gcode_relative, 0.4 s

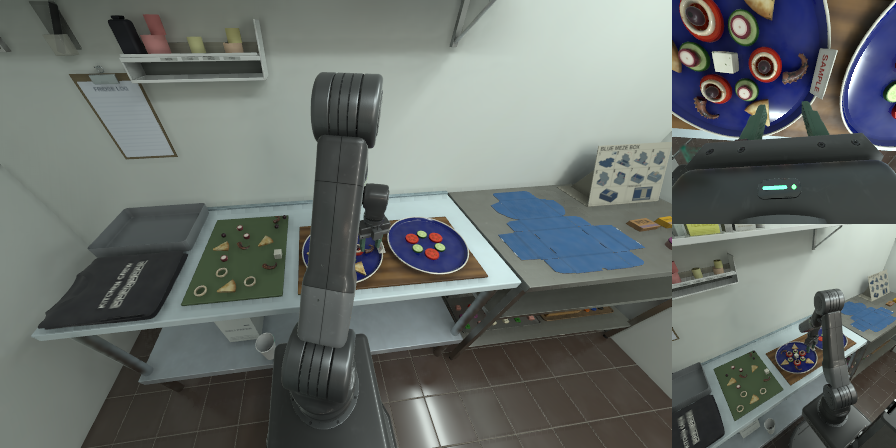R 462 -204 96, 0 -1 -100, 18 -98 1, 50. Base. Head -7 42. Camera -85 -11 718, 74 -9 -67, -12 -99 0

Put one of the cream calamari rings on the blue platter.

G91 G1 X-12.1 Y107.5 Z0.2 A0.1 B0.0 C-2.8 S50.3
